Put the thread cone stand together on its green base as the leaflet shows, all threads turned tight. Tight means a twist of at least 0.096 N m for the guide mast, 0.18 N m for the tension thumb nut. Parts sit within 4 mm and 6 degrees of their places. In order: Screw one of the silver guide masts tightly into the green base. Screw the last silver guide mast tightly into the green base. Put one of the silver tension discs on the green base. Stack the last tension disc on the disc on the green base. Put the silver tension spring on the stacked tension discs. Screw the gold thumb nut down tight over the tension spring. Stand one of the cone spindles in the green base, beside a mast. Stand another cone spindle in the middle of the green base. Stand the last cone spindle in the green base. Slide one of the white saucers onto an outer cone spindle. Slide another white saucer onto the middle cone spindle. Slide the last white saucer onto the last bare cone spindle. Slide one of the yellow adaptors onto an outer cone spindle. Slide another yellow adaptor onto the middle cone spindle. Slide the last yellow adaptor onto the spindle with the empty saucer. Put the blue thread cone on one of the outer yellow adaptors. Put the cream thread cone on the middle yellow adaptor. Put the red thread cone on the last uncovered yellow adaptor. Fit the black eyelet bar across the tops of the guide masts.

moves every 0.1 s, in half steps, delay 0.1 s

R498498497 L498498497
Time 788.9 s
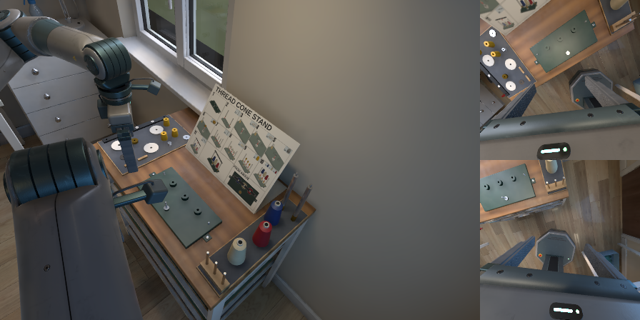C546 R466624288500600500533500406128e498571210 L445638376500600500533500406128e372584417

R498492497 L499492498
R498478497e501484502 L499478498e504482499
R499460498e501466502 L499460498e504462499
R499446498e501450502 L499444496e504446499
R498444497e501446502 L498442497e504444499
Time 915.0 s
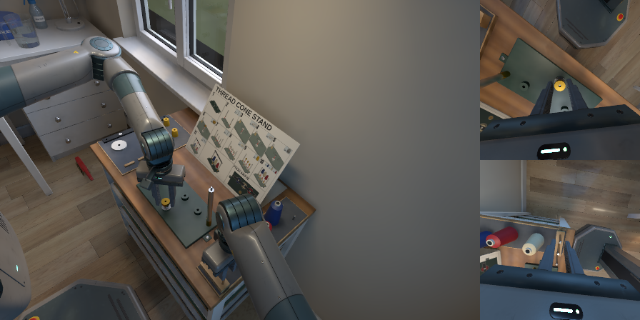C546 R516671309500600501426500432023e541606228 L466690369500600500400500501027e414602433

L497498500500622500500
L497498500500646500500e508482494
L497498500500654500500
L497498500500654500500
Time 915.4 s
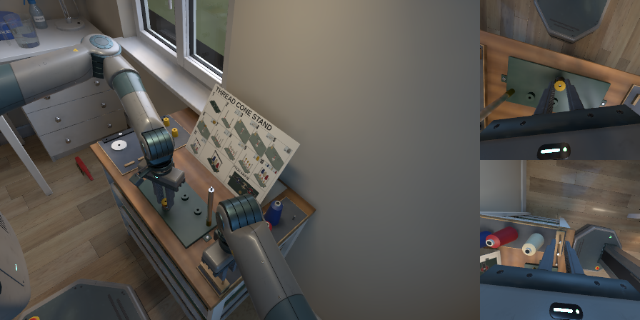C546 R516672309500600500426500432023e541605228 L466690369500600500413500550027e415599433

L497498500500654500500e507480495
L497498500500654500500
L497500500500656500500
L497500500500656500500e507482495
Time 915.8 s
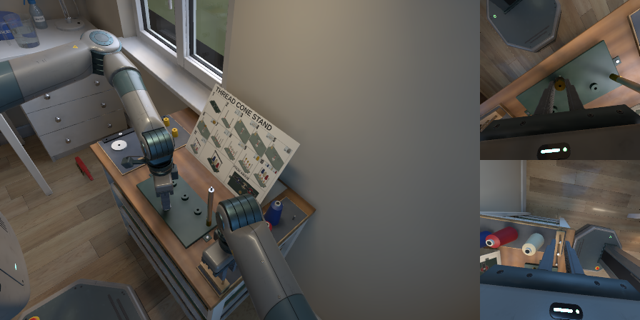C546 R516672309500600500426500432023e541605228 L466690369500600500480500598027e416596432

L497500500500656500500
L497498500500656500500
L497498500500656500500e505484497
L497498500500654500500
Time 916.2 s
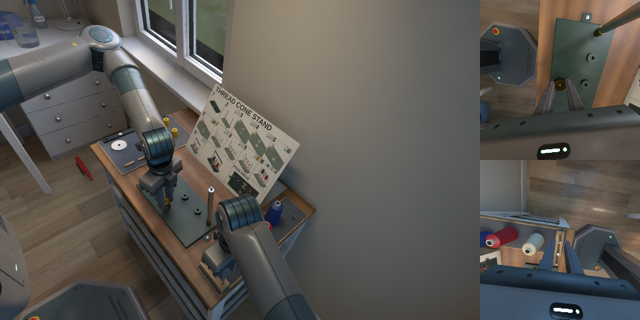C546 R516672309500600501426500432023e541606228 L466690369500600500561500579027e416593432

L497498500500654500500e507478495
L497500500500654500500
L498500501500656500500
L498498501500656500500e505482497
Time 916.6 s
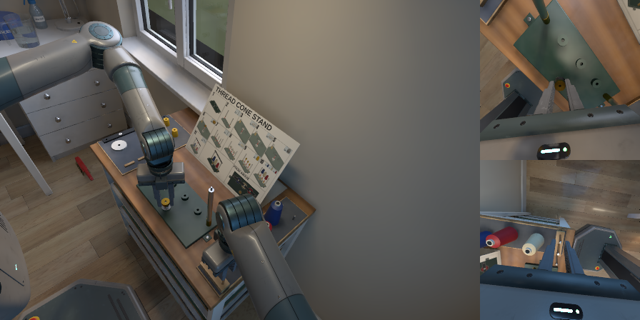C546 R516672309500600500426500432023e541605228 L466690369500600500600500506027e417590431

L498498501500656500500
L498498501500656500500
L498498501500654500500
L498498501500654500500e505486494
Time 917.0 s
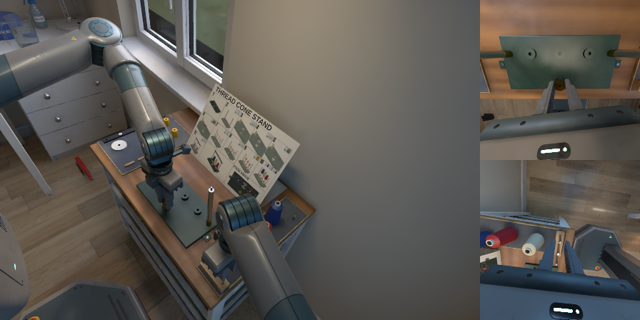C546 R516672309500600500426500432023e541605228 L466690369500600500577500437027e418588430

L498500501500654500500
L498500501500656500500
L497500500500656500500e507486493
L497500500500626500500
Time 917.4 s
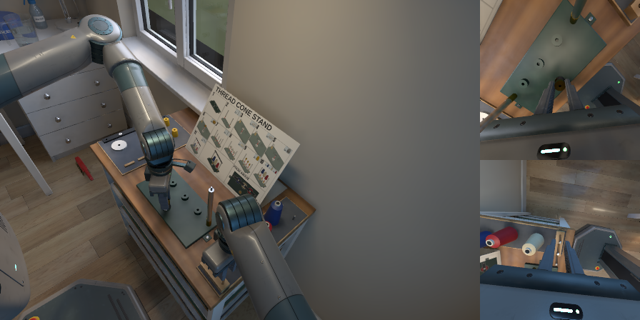C546 R516672309500600501426500432023e541605228 L466690369500600500503500400027e419586430

L497498500500580500500
hold
hold
hold
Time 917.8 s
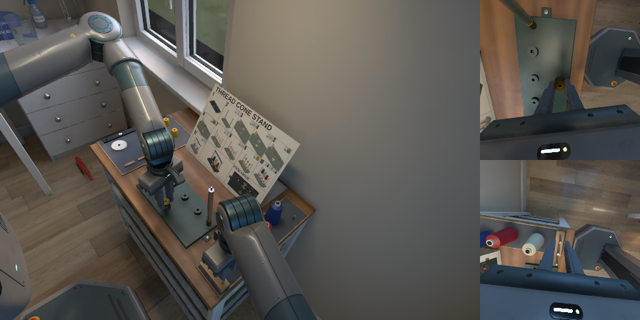C546 R516672309500600501426500432023e541606228 L466690369500600500441500419027e419584429

hold
L497498500500452500510
L497498500500406500509
L497498500500366500500e496514505
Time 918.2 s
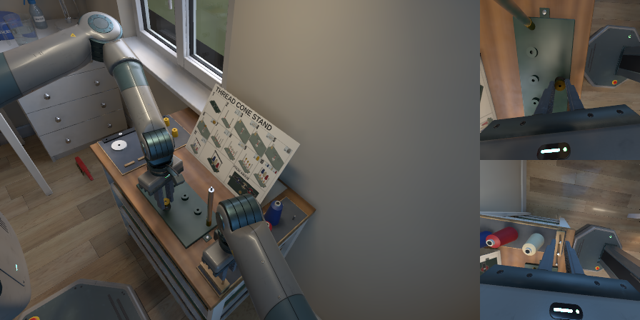C546 R516672309500600501426500432023e541606228 L466690369500600500444500417031e419584429

L498500501500352500500
L498500501500346500500
L498500501502344499500e496514505
L497498500502344499500
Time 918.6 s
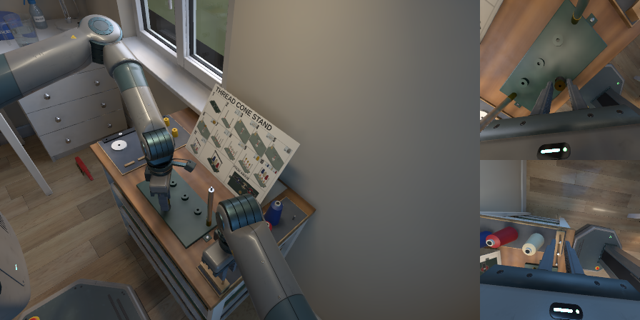C546 R516672309500600501426500432023e541605228 L466690369500600500516500401036e419586430

L497498500502346499500
L497498500499346498500e495516503
L497500500499346498500
L498498501499344498500
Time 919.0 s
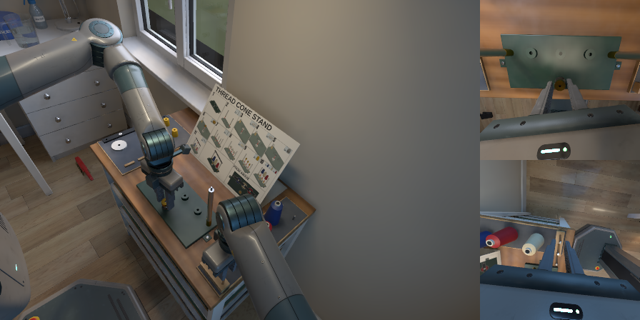C546 R516672309500600501426500432023e541605228 L466690369500600501585501447036e418589430

L497498500500344500500e493518507
L498498501500344500500
L497500500500346500500e495516506
L497500500502346499500
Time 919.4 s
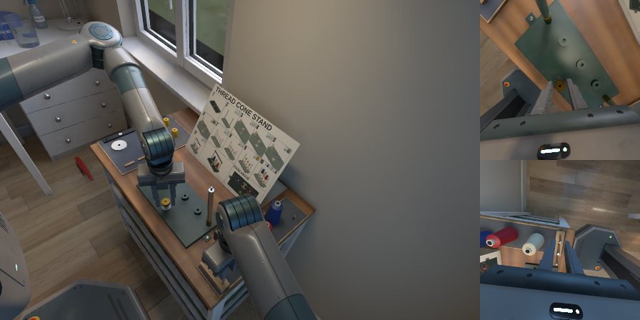C546 R516671309500600501426500432023e541605228 L466690370500600500595500530036e417591431

L497498500502346499500e495516503
L497500500502344499500
L497498500499344498500
L498496501499344498500e492516506
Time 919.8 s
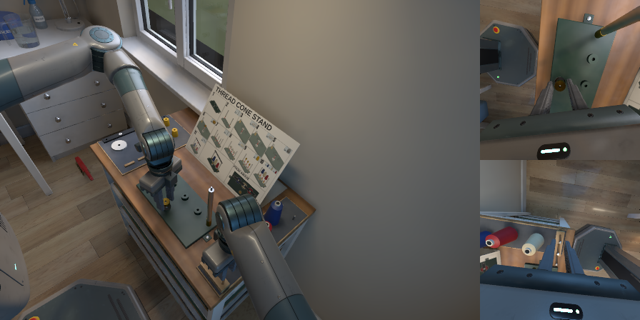C546 R516672309500600500427500432023e541606228 L466690369500600500540500592036e417594432

L497498500500346500500
L497500500500346500500
L497500500500346500500e495520503
L498500501502344499500
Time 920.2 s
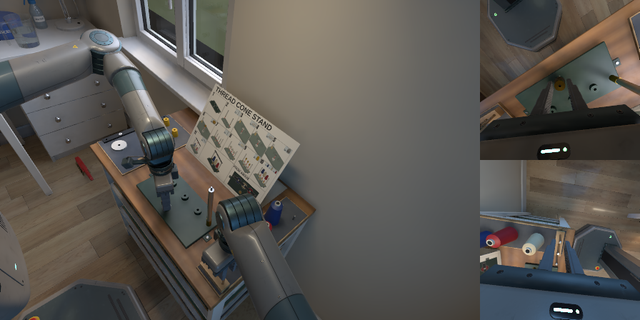C546 R516671309500600500426500432023e541605228 L466690369500600500457500591036e415597432

L498498501502344499500
L497498500500348500500
L497498500500384500500e495516503
L497498500500434500464
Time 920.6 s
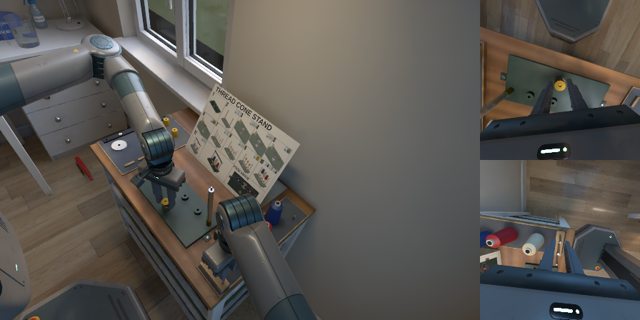C546 R516672309500600501426500432023e541606228 L466690370500600500404500527036e414601433

L497498500500508500500
L499498498500572500500
L497498500500618500500e507484495
L497498500500640500500
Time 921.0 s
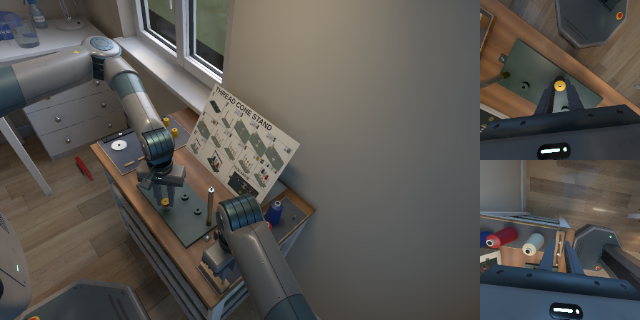C546 R516672309500600501426500432023e541606228 L466690370500600500401500513026e414601433

L497498500500648500500
L497498500500650500500e506482498
L497498500500650500500
L497498500500652500500e508478494
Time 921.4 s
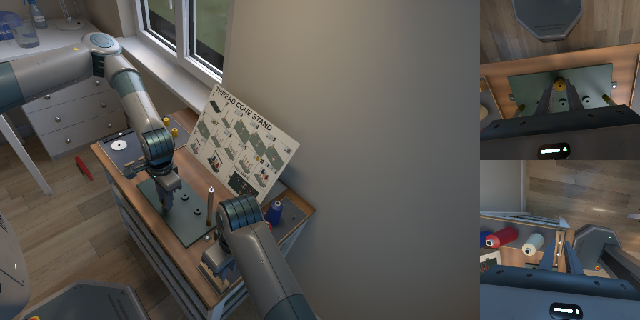C546 R516672309500600500426500432023e541605228 L466690370500600500439500579026e415598433

L496498501500652500500
L496498501500652500500
L496498501500650500500e505480497
L498498501500650500500
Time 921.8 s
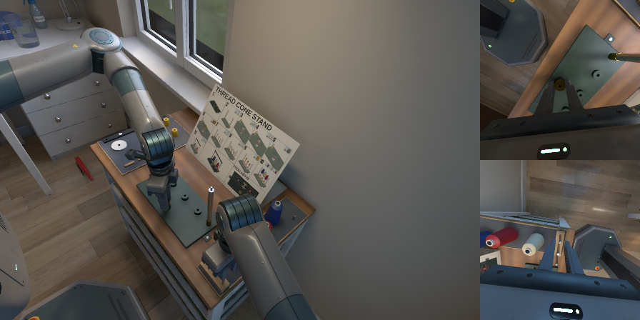C546 R516672309500600501426500432023e541605228 L466690369500600500518500598025e416595432

L498498501500650500500
L497498500500650500500
L497498500500650500500e505482497
L497498500500650500500
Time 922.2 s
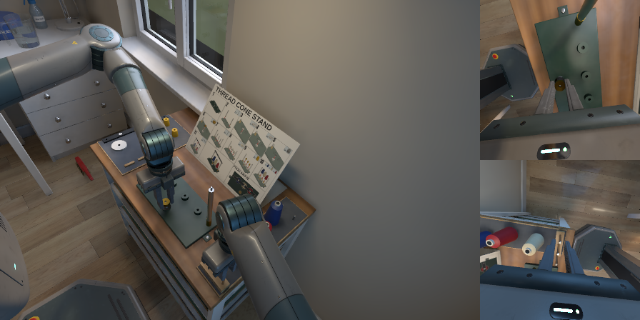C546 R516672309500600500426500432023e541605228 L466690369500600500584500554025e417592431

L497498500500650500500
L497498500500650500500
L497498500500650500500e507484493
L497498500500652500500
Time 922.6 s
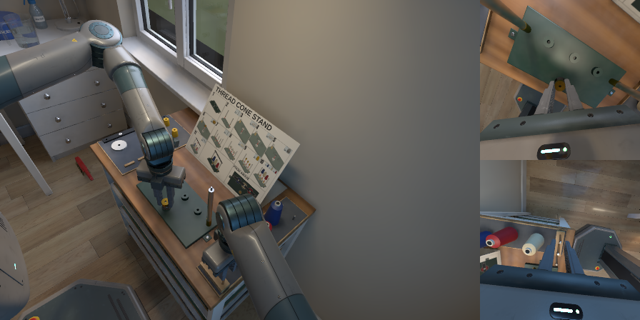C546 R516672309500600500426500432023e541605228 L466690369500600500597500475025e417590431

L497498500500652500500
L497498500500652500500
L497498500500650500500e505486497
L497498500500650500500
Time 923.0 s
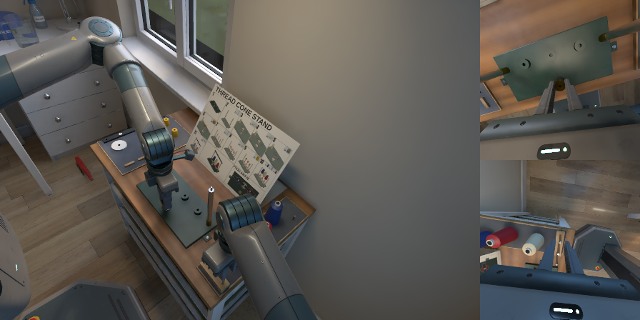C546 R516672309500600501426500432023e541605228 L466690369500600500546500411025e418587430

L497498500500650500500
L497498500500648500500e507484493
L497498500500614500500
L496498501500568500500
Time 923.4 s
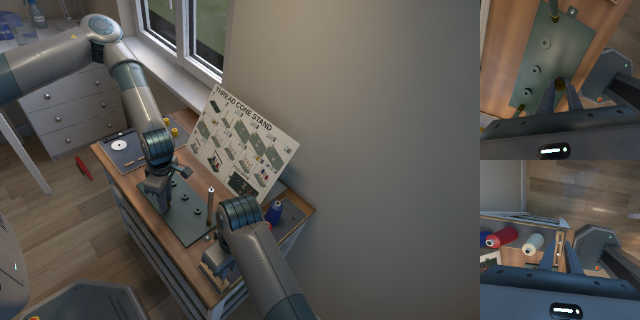C546 R516672309500600500426500432023e541605228 L466690369500600500466500406025e419585429

hold
hold
hold
hold
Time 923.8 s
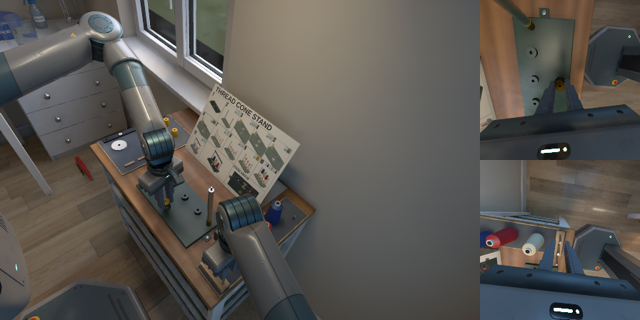C546 R516672309500600501426500432023e541605228 L466690369500600500440500420025e419584429

L498498501500454500511
R497500500 L498498501500406500500
R494512499 L498498501500364500500
R492526499 L497498500502350499500e496514505
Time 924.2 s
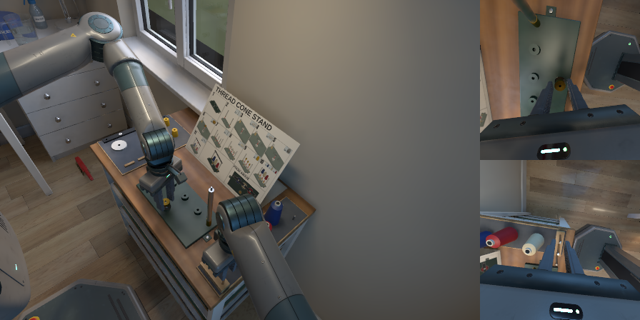C546 R516672309500600501426500432023e541605228 L466690370500600500456500410036e419584429

R492540499 L497498500502346499500
R493546500 L497498500500346500500
R496538501 L497498500500346500500e495514506
R496524501 L498500501499346498500
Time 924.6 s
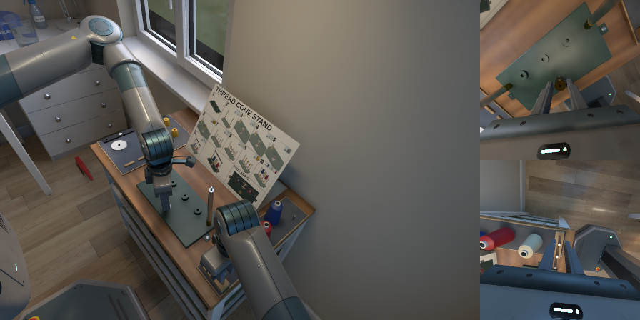C546 R516677309500600500427500432023e541608228 L466690369500600501537500407036e419587430

L498500501500344500500e496512505
R497504500 L497500500500344500500
R497500500500500500478 L497498500500344500500
L497498500500346500500e497518502
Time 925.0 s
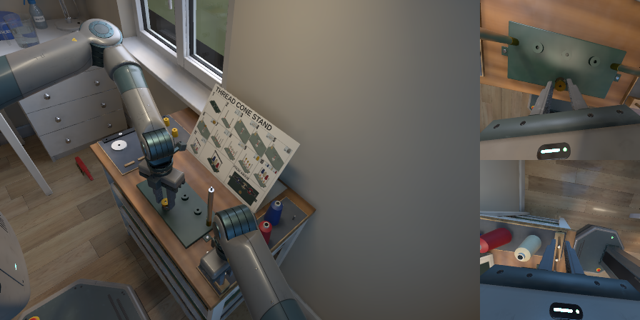C546 R515680309500600500427500432023e541610228 L466690370500600500594500466036e418589430

L497498500500346497500
L498498501500346497500
L497498500500344497500e495516503
L497498500500344500500
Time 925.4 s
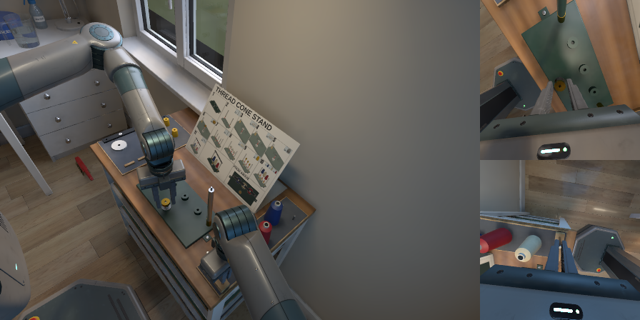C546 R516680309500600501427500432007e541610228 L466690370500600500587500549036e417592431

L497498500500344500500
L497500500500346500500
L497500500500346500500e495520503
L497498500500346500500
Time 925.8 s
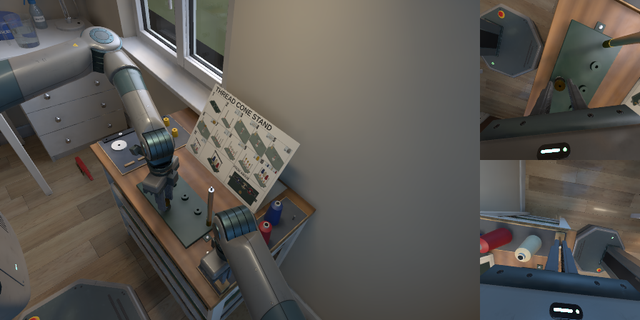C546 R516680309500600501426501432007e541610228 L466690370500600500520500598036e416595432

L497498500502344499500
L499498498502344499500e497522502
L498498501502344499500
L498498501499346498500e494522502
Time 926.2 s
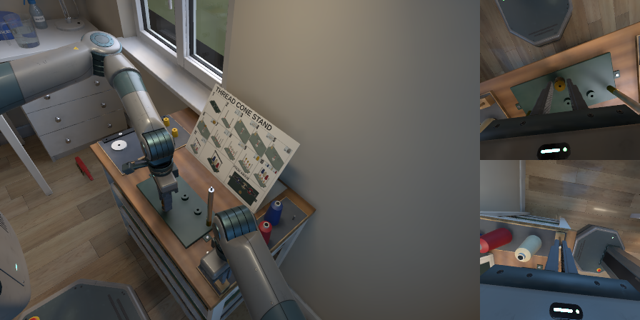C546 R516680309500600501426501432007e541610228 L466690369500600500439500580036e415598432

L497498500499348498500
L497498500500384500500
L497500500500432500464
L499498498500508500500
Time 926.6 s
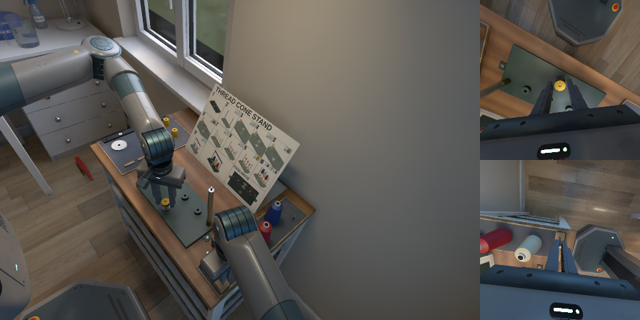C546 R516680309500600501426501432007e541610228 L466690370500600500401500511036e414601433

L497500500500576500500e507488495
L497500500500622500500
L497500500500644500500
L497500500500652500500e508476497
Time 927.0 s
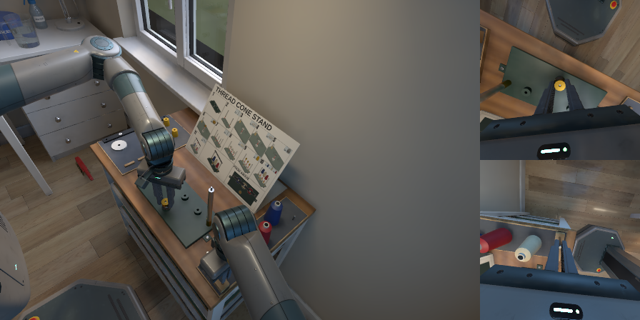C546 R515680309500600501427501432007e541610228 L466690370500600500405500531026e414600433

L497500500500654500500
L497500500500654500500
L497500500500654500500
L497500500500654500500e507482495
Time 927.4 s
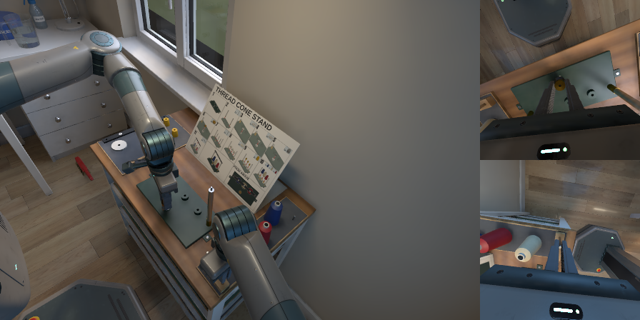C546 R515680309500600501427501432007e541610228 L466690370500600500460500592026e416597432

L497500500500654500500
L496500501500654500500
L496500501500654500500e505480497
L497500502500654500500
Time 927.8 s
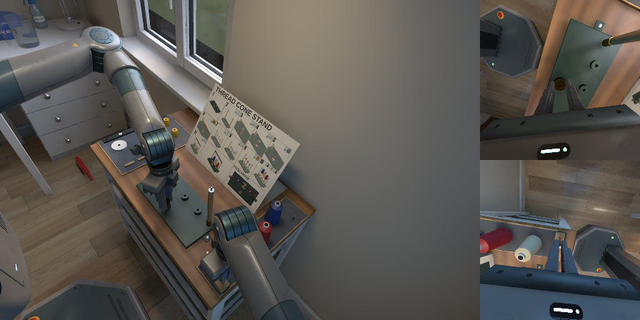C546 R515680309500600501426501432007e541610228 L466690369500600500532500595026e416594432

L497500502500654500500
L497500502500654500500
L497500502500654500500e509484491
L497500502500654500500
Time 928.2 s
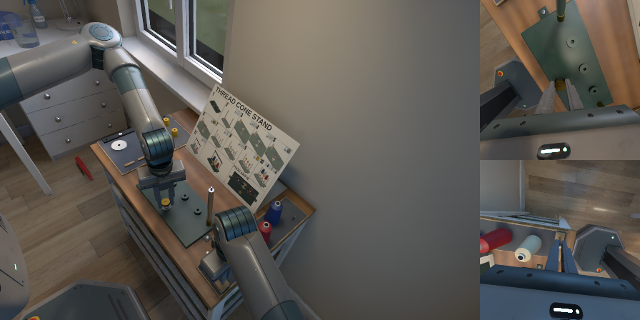C546 R516680309500600501426501432007e541610228 L466690369500600500596500529026e417591431

L498500501502654499500
L498500501502654499500
L498500501502654499500e507486495
L498500501500654500500
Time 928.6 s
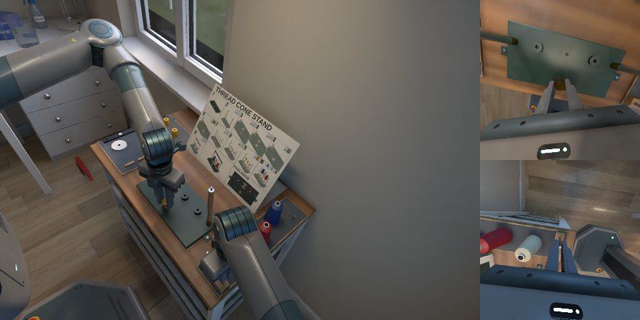C546 R516680309500600501427501432007e541610228 L466690369500600500585500447026e418589430

L498500501500654500500
L498500501500652500500e509486491
L498500501500620500500
L498500501502576499500
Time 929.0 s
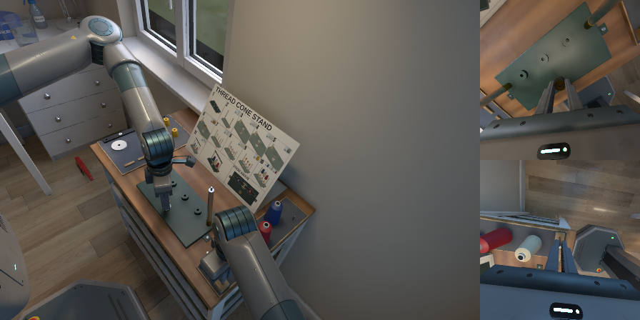C546 R515680309500600501427501432007e541610228 L466690369500600500527500404026e419586430

hold
hold
hold
L498498501500502500500
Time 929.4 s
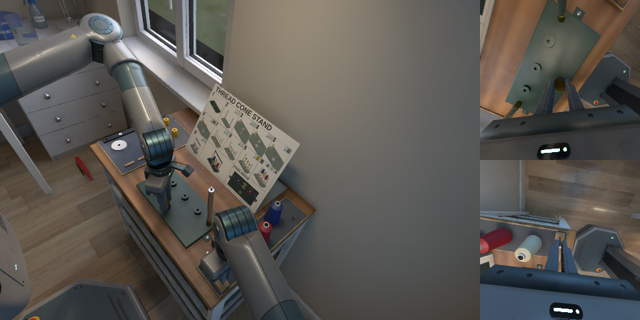C546 R516680309500600501427501432007e541610228 L466690369500600500485500401027e419585429

hold
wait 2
L498498501500548500500
L498498501500590500500
L498498501500592500500
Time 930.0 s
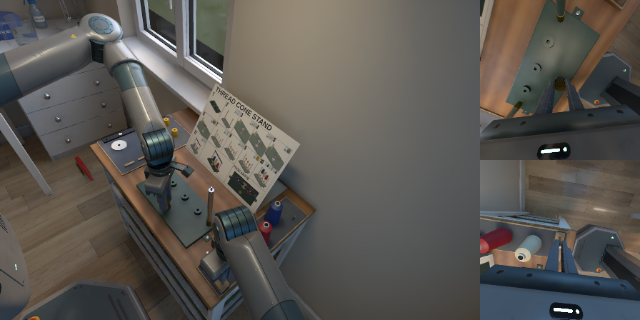C546 R516680309500600501426501432007e541610228 L466690369500600500484500401027e419585429

L498498501500560500500
hold
hold
hold
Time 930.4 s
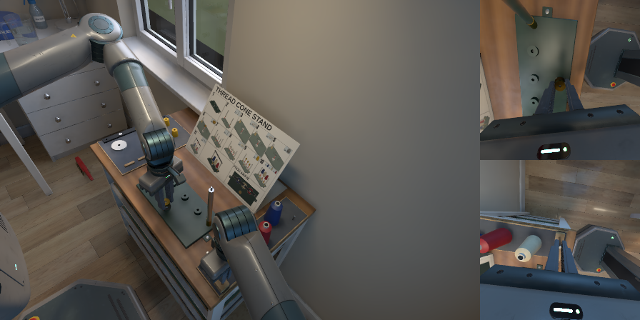C546 R516680309500600501426501432007e541610228 L466690369500600500444500417025e419585429

hold
L498498501502500499516
L497494502
L496474501502496499500
L491452504500486500500e487462502
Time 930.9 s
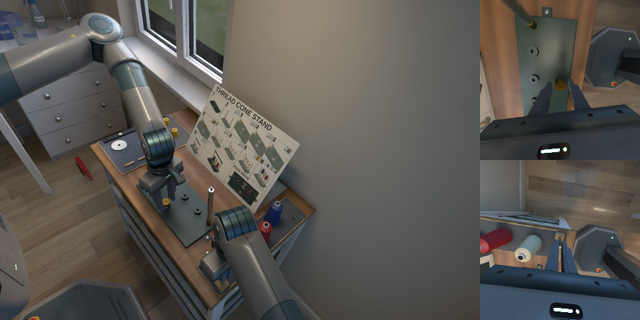C546 R516680309500600501426500432007e541610228 L466690370500600500443500418041e419585429

L477430519500462500500
R497492500 L460422540500436500530
R497472500 L437428561500410500500
R496442501 L425442574500394500500
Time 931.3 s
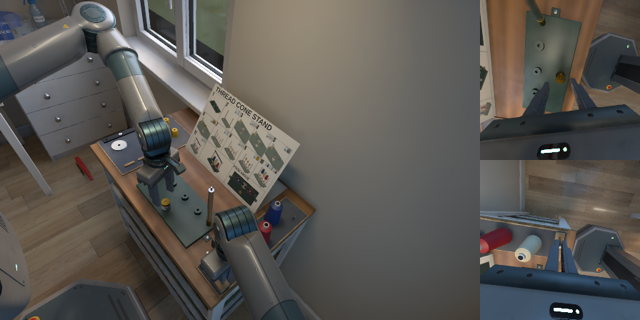C546 R516680309500600501427500432007e541610228 L464681372500600501457500410070e415578431

R495404503 L421458582500386500500e382474548
R493372507 L419472583500382500500e382482543
R491350518 L423484583500382500500e385494538
R485344530 L427494580500382500500e389502533
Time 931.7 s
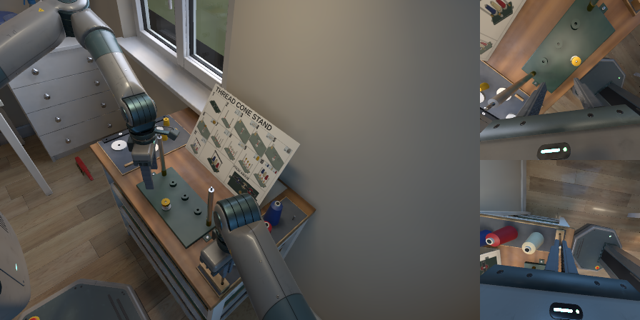C546 R515668309500600501426500432007e541604228 L452673384500600500516500401071e396572439

R475364552 L431502580500382500500e393508528
R465394573 L433506578500382500500e397514523
R454440598 L434506577500380500500e396514519
R444478619 L433508576500380500500e398516515
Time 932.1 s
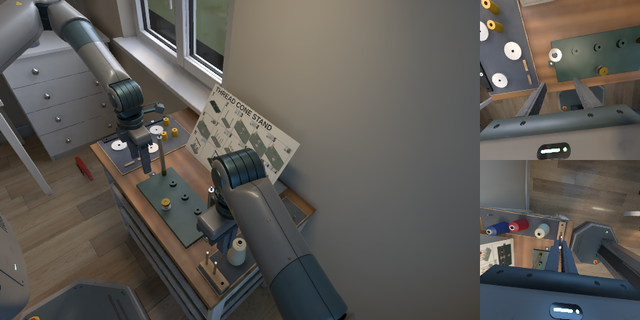C546 R512646316500600501426500432007e543593238 L441673397500600500573500431071e378573444

R429510632 L435510575500380500500e400518511
R418528638 L435510575500382500500e402524507
R407540633 L436512576500382500500e397534506
R402546629 L434512577500382500500e390548503
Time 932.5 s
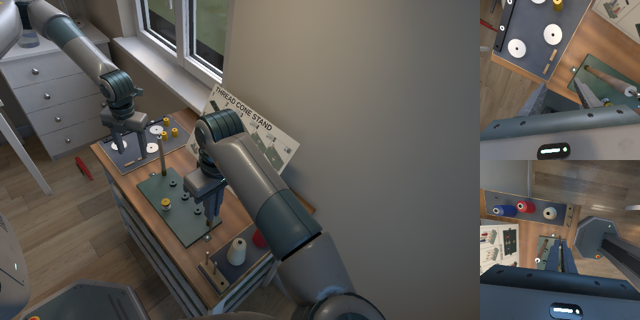C546 R503645336500600499426499432007e543591263 L431675410500600500600500491071e361576446

R402548629 L431514580500382500500
R405550632 L428516582501382502500
R411550635 L426518586501382502500
R419552639e429526642 L425526589501382502500
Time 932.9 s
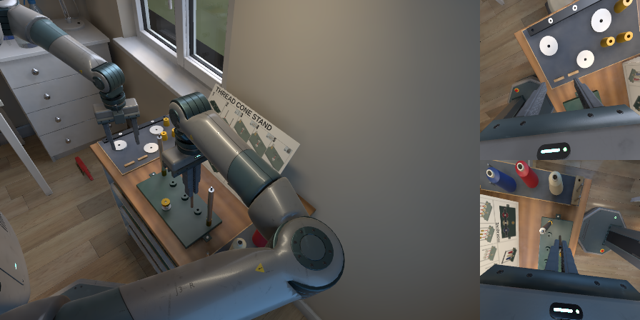C546 R487652357500600499426499432007e536594289 L421677423500600500585500553071e343583446

R423554641 L427536585500390500500
R426556639 L432548577502402499500
R434562629 L451552556503428500500
R442566613 L471550532503452500500e478532496
